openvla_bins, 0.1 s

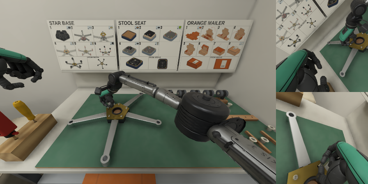R -177 90 549, 7 87 48, -86 -20 47, 0, tips 18 35 107, 19 56 107, 6 44 65, -10 43 57, -22 41 52. L -359 -21 304, 0 84 54, -20 53 -82, 10, tips 17 -29 107, 18 -65 107, 7 -43 74, -10 -40 66, -21 -39 59. Base. Head 0 20. Camera 433, 0 -84 -54

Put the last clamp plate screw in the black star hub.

128 128 128 128 128 128 0 128 128 128 128 128 128 128 128 128 128 128 128 128 128 128 128 128 128 128 128 128 28 128 128 128 128 128 128 128 128 128 128 128 128 128 128 128 128 128 128 128 128
